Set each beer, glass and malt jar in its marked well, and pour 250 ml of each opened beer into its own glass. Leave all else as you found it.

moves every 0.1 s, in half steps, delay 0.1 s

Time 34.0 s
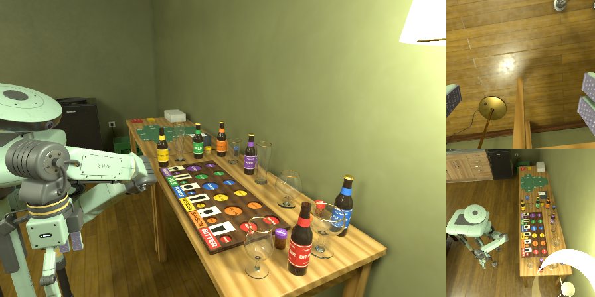C519 R419602356500600500471500596120e434584434

hold
R500496500
R500488500e500488500
R500476500e500476500
R500464500e500464500
R500454500e498458500
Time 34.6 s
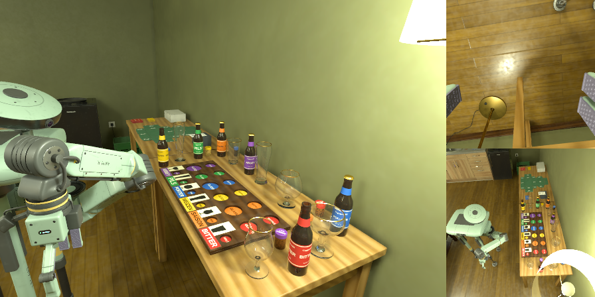C519 R419599356500600500471500596120e434579434

R500448500e496452498
R500450500e498454498
R500456500e500456500
R500458500e500458500
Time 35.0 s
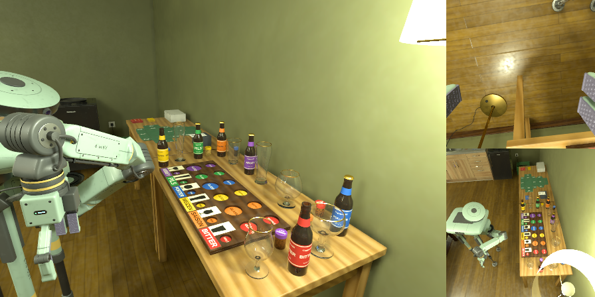C519 R420588356500600500471500596120e433570434

R500460500e500458500
R500460500e500458500
R500456500e500456500
R500458500e502458500
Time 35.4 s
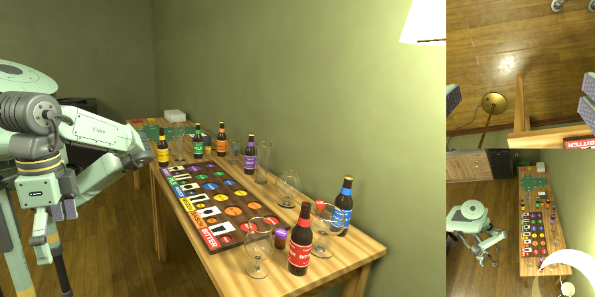C519 R420580356500600500471500596120e433561434

R500456500e500456500
R500460500e500458500
R500460500e500458500
R500458500e500458500
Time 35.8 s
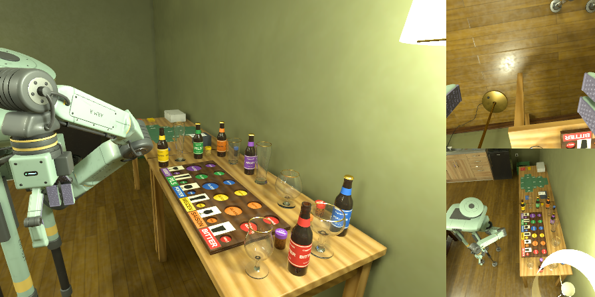C519 R420570356500600500471500596120e433552434

R500458500e500458500
R500456500e500458500
R500460500e500458500
R500462500e502460500
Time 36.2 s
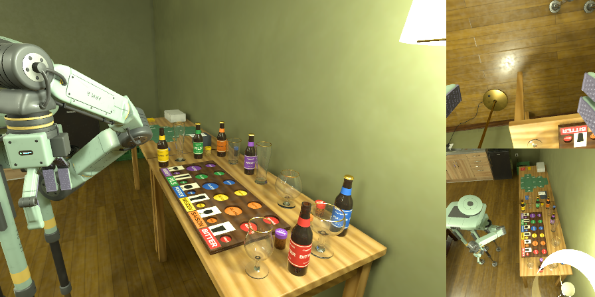C519 R420561356500600500471500596120e433543434

R500470500e506462502
R500482500e504476502
R500494500
hold
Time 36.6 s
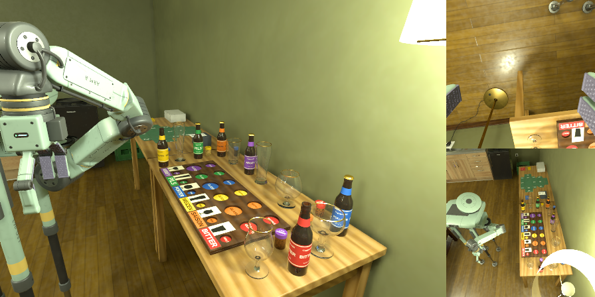C519 R419557356500600500471500596120e434538434

hold
hold
R518498505498494500500
R537498511494486502500
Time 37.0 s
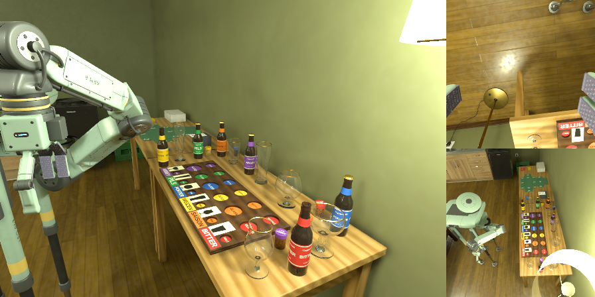C519 R420557356500600500471500596120e434538435

R561498520492478501500
R572498527490472501500
R586496534488466501500
R593498543486464501500
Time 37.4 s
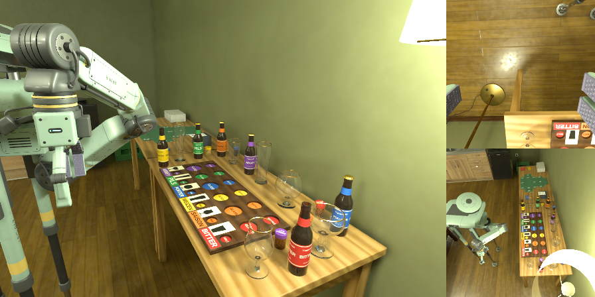C519 R433557360499600493455506589120e437540444

R595498551486464501500
R594498555486464499500
R592496561486462499500
R590498566486462499500
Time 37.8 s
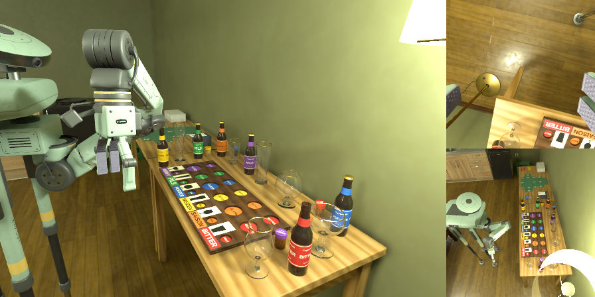C519 R452556370502599484433514573120e439543459

R587498572486462499500
R585498578486462499500
R579498580486464497500
R574498585486464497500
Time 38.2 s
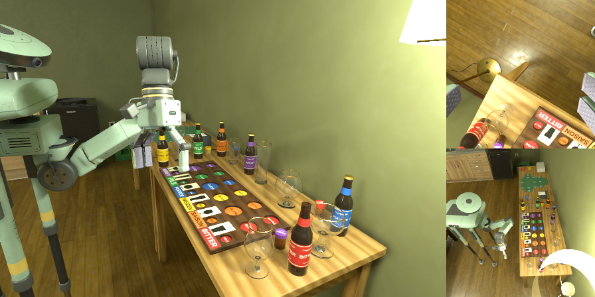C519 R470556386508596475416520551120e438546474

R572498591486464497500
R564498593488464497500
R558498594488464497500
R553498602486464497500
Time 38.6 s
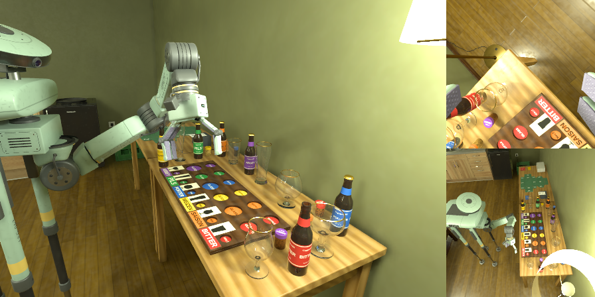C519 R484555404517593469407525525120e435550489

R549498606486466495500
R543498605486466495500
R537496607486464495500
R531498608488466495500
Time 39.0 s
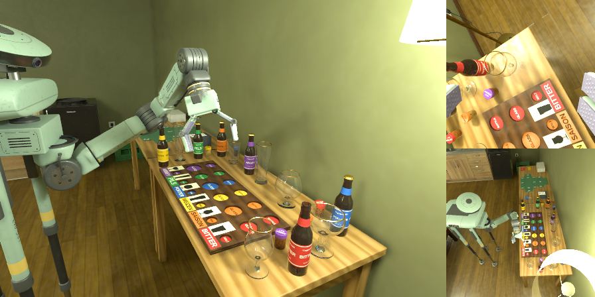C519 R494555426528589465404529499120e428554504

R524498612488466495500e459526563
R518498612486466495500
R512498613486466493500
R506498617488466493500
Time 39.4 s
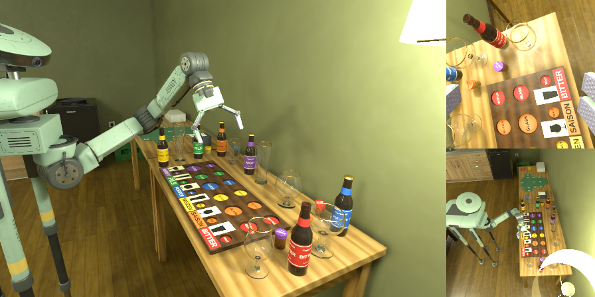C519 R499554449540585465409531472120e418559517

R498498612488468493500
R492498616488466493500
R486498611488468493500
R480496613486468493500
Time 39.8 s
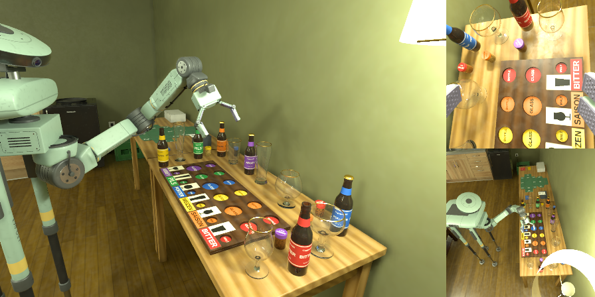C519 R498554476554578469422532446120e405565529

R474498608489468491500e435532542
R468498610489466491500e429534539
R461498606489468491500e427532535
R455498605489468491500e426532531
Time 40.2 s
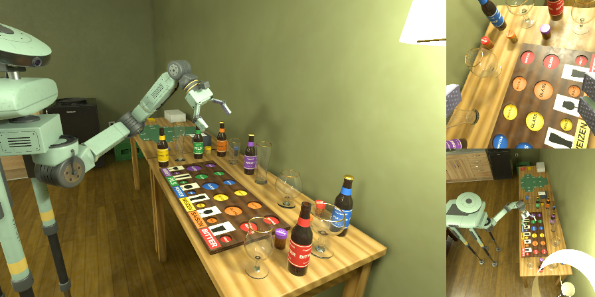C519 R491553499565572476439531427120e390571537

R451498601489468491500
R445498600489468489500
R439496598489468489500
R433498596491468489500
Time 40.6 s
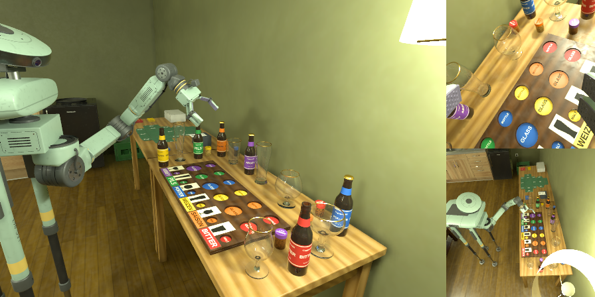C519 R480553519575565486460528413120e374579542

R428498589491468489500
R424498585491470487500
R420496581491470487500
R414498578491468487500
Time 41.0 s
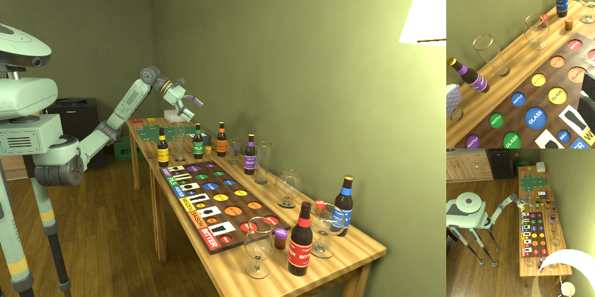C519 R467552535581558498480525405120e356586543

R411498570491468487500
R407498566491468485500e425546487
R403498563493468485500e427550483
R400498557493468485500
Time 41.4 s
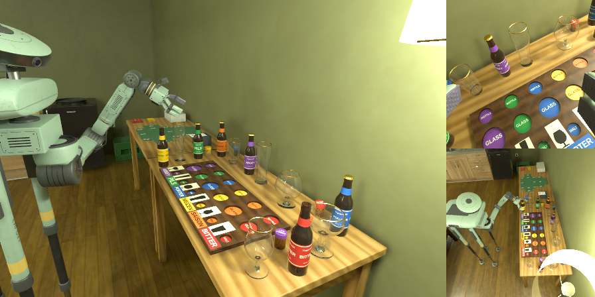C519 R446552551586549516507519402120e341595541

R396496551493468485500
R395496545493470483500
R391498540495470484500
R393498533495470484500
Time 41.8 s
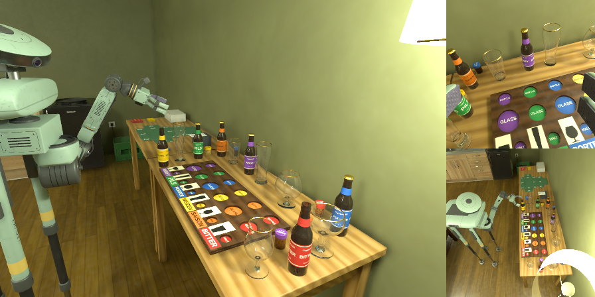C519 R424551561586540532530512405120e326604534

R388498526495468484500
R390496520495470484500
R399498515497472484500
R411498510499476486500
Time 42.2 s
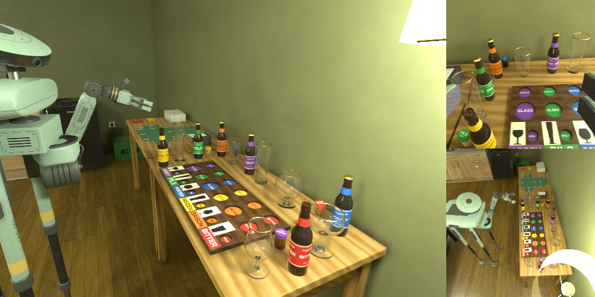C519 R404551565582532548549505413120e314613526

R431498505499482488500
R450498503499486492500
R474500502
R490500501500496500500
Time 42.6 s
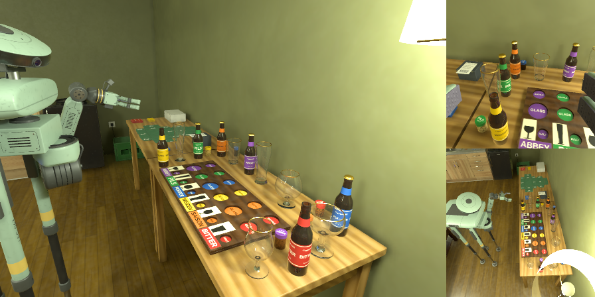C519 R390550566577526558560500420120e309618521

hold
R500500500500500500500
B501500500
B507502500
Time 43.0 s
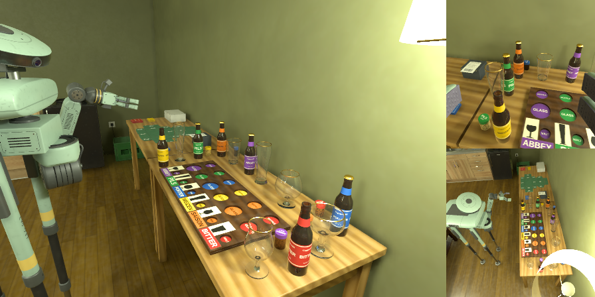C519 R390550567577526558560500420120e309618521

B519507500
B533512500
B546516500
B556519501
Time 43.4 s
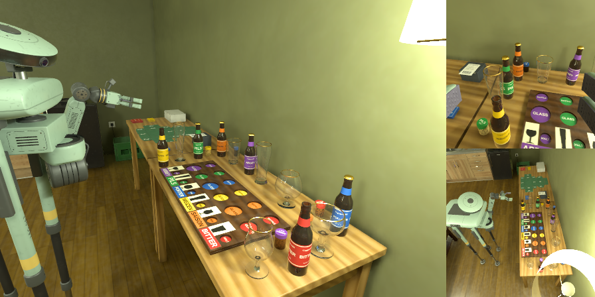C519 R397550572577526558560500420120e319618528

R504502500 B559520501
B561521500
B557519500
B550517500
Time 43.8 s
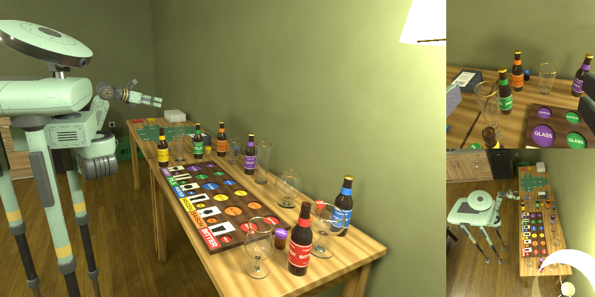C519 R419551588577526558560500420120e340618543

B541514501
B528510500
B514505500
hold
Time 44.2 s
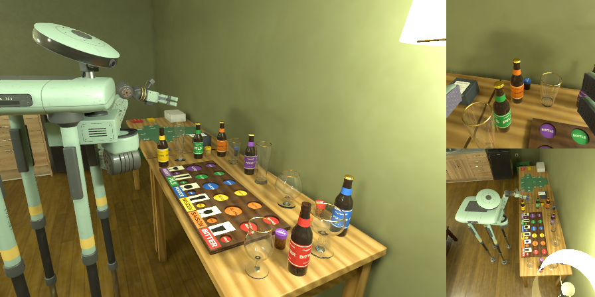C519 R432551598577526558560500420120e351618551

hold
hold
hold
hold
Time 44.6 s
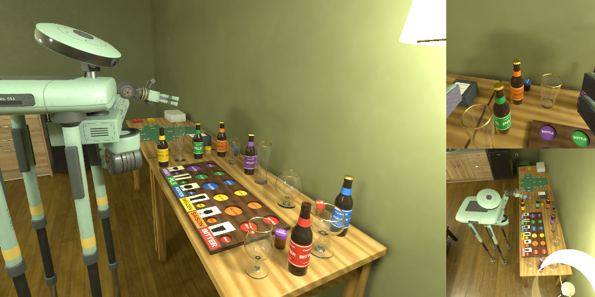C519 R432550597577526558560500420120e351618551

hold
R518512505498500504500
R539524511493500508500
R561536516491498511500
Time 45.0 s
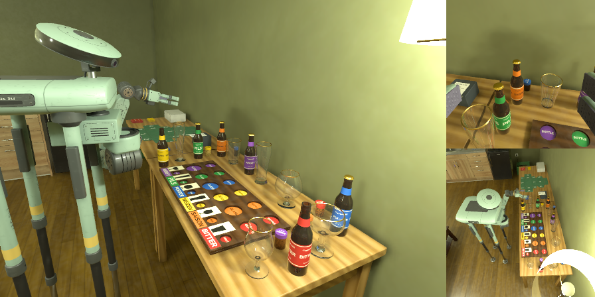C519 R436553598576529558560500420120e352617552

R575544521489498515500
R583550524487498517500
R585552524487498517500
R585552524487498517500
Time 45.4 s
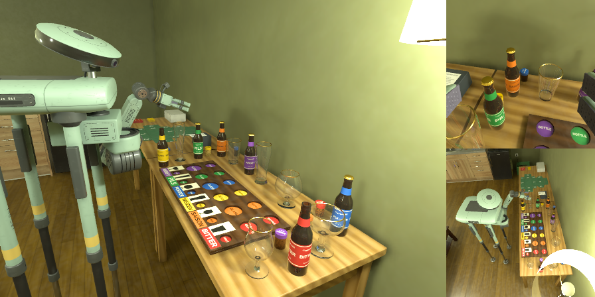C519 R452563603572542556561500421120e359612559

R585550524487498515500
R585550522487498515500
R581548522487498515497
R577546521489498515500
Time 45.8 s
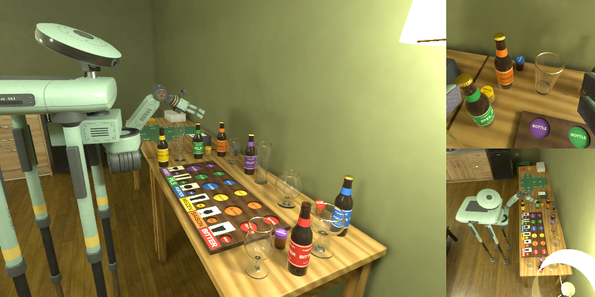C519 R467572607566554552562500422120e370606566

R577546521489498515500
R575546521489498515500
R573544521487498515500
R571542519489498513500
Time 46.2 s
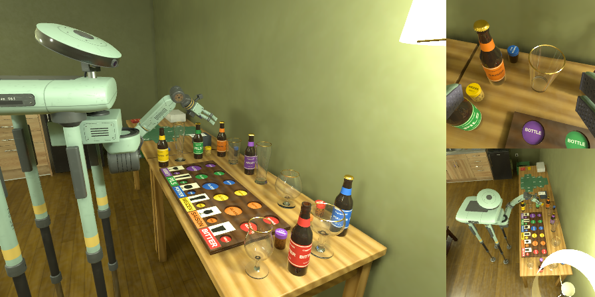C519 R483581611559565548563500422117e382601571

R569542519489498511500
R567540519489500511500
R567540519489500513500
R567538519491498513500
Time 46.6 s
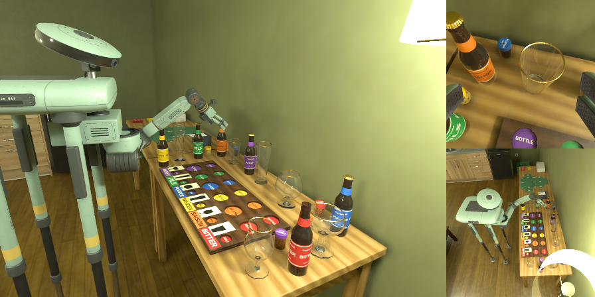C519 R499591616551575542564500423117e396597573

R563538516491498511497
R561536516491498509500
R559536516491498511500
R553532516491500509500
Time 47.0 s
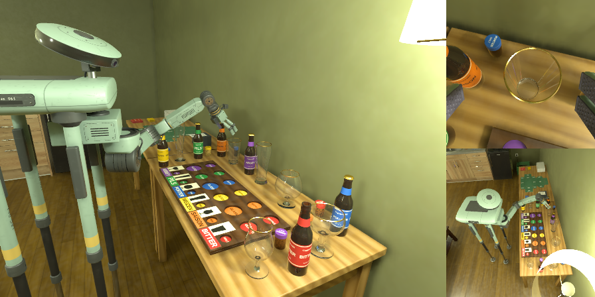C519 R510598619544581538565500424114e410593574

R543524511493500508500
R526514508
hold
hold
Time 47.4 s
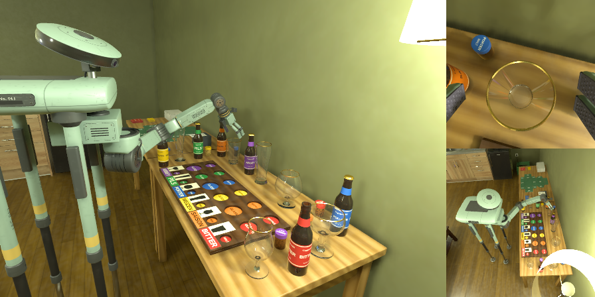C519 R518602621540585534565500424114e417591573

hold
hold
R502520500
R502540502500500500496
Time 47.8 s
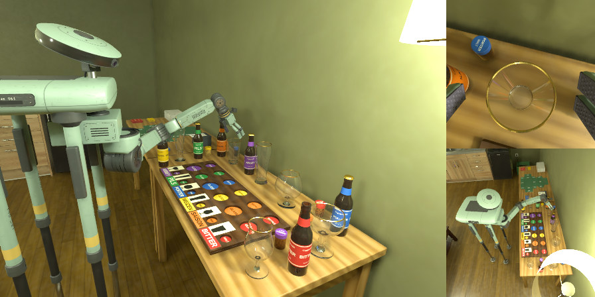C519 R518602621540585535565500424114e417592573

R502554502
R502552502498500500495
R504548502e502532498
R504538502500500500500
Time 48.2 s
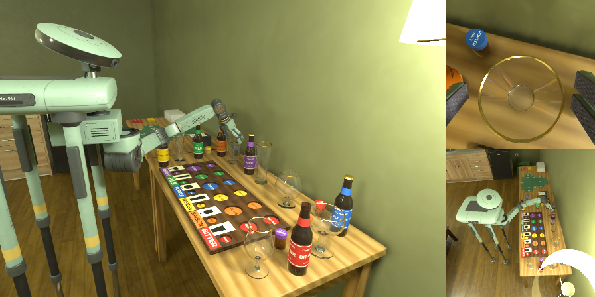C519 R518614622540585534565499424108e416598573

R502520500
R500506500
hold
R500500500500500500469
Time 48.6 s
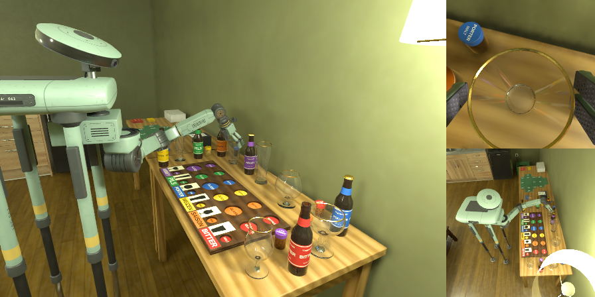C519 R519616622540585534565500424108e416600573

hold
hold
hold
hold
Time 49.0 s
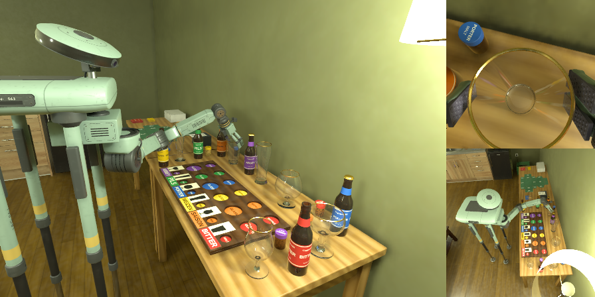C519 R519616622540585534565500424090e416600573

hold
hold
hold
hold
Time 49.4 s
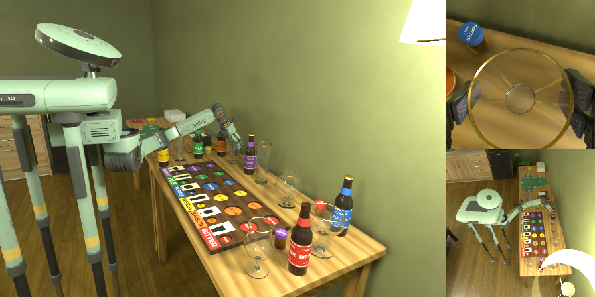C519 R519616622540585534565500424089e415600573

hold
R500494500
R500488500
R500476500
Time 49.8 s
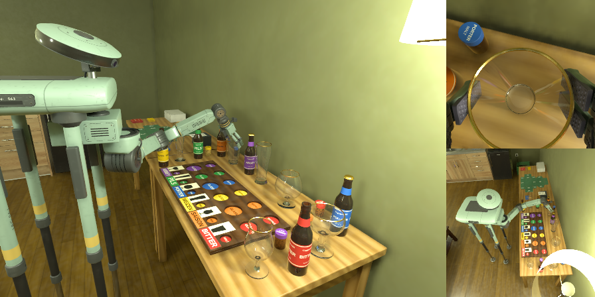C519 R519616622540585534565500424089e416600573

R500466500
R500466500
R500470500
R500480500
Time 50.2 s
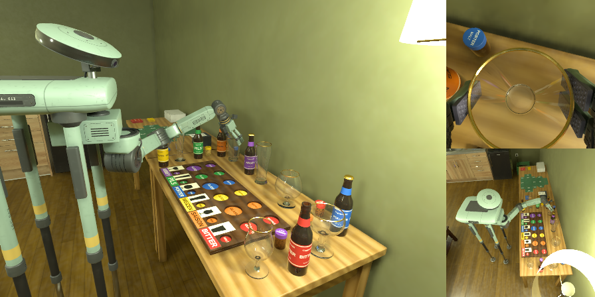C519 R519610622540585534565500424089e417596573

hold
hold
hold
R494496477500502500500
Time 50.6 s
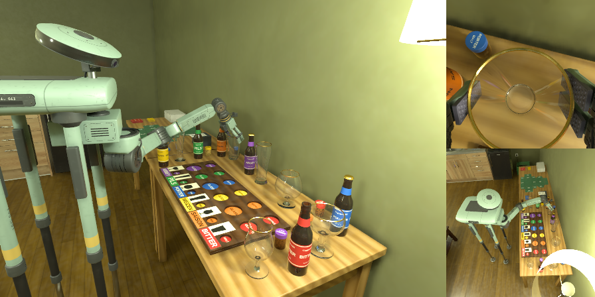C519 R519609622540585534565500424089e417595573

R489494453500504500500
R485492427500506500500
R484490411500508500500
R481490396500510502500
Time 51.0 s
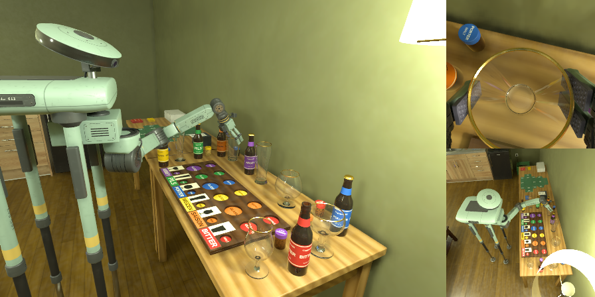C519 R517608611542585534563500422089e412598573

R480490388498510502500
R480490388498510500500e484516499
R480490386498510500500e488514499
R482490386500510500500e494508500
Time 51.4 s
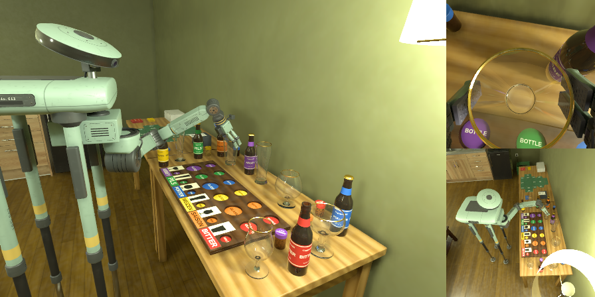C519 R512606588544585531557500418089e408601573

R484490387500510502500e496486502
R486492383498512502500e492468503
R488494383498512502500e494450504
R492496385500510500500e504452502
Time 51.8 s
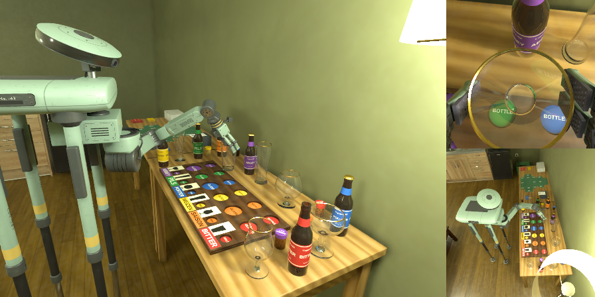C519 R509605562546585527550500413089e406595574

R498498382500510500500e522460502
R504498384500512500500
R508500382498512500500
R514496385498510500500e555444492
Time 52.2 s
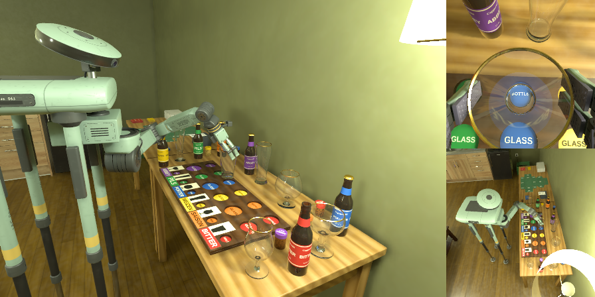C519 R509605541548585524544501410089e413589574

R518498387500510500500e561438488
R520496387500512500500e575450481
R524498385500512500500
R526498386498510500500
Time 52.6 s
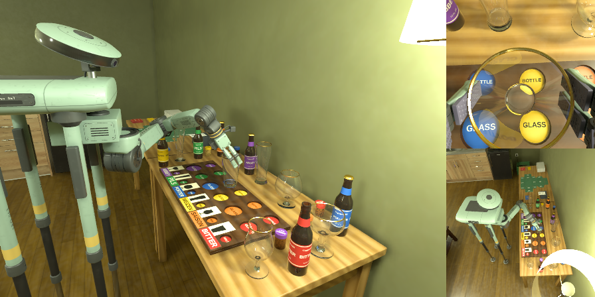C519 R513605515549585520537501407089e428578570

R526498388500510500500
R526498390500512500500
R526496388500512500500
R524496389498510500500
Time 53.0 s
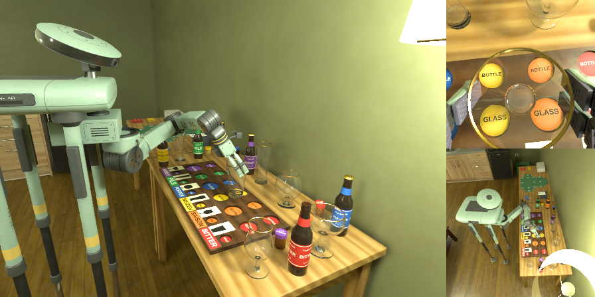C519 R519605492550585516530501405089e448572561

R526498388498510500500
R526498390500510500500
R526498390500510498500e581486425
R523498395500510498500
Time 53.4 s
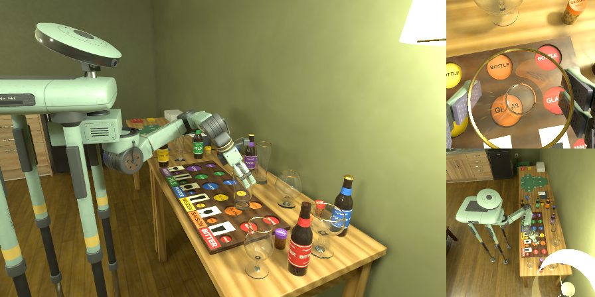C519 R524605469551585513523501403089e466567546

R520502409498510500500
R512518445
R503534482
R500528502
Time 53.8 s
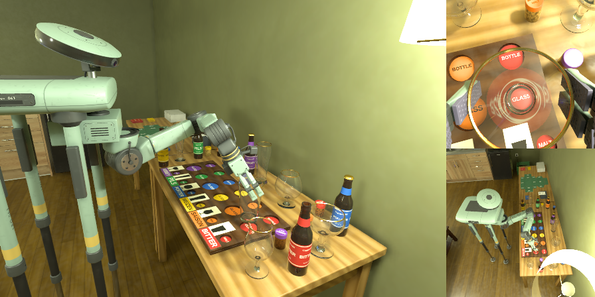C519 R527609456552585510519500402089e474567537

hold
R498498500
hold
hold
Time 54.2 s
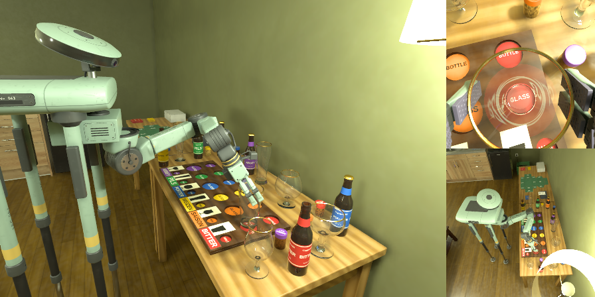C519 R527610456552585510519500402089e474568537

R498500502
R498504502
R500508500
R500510500
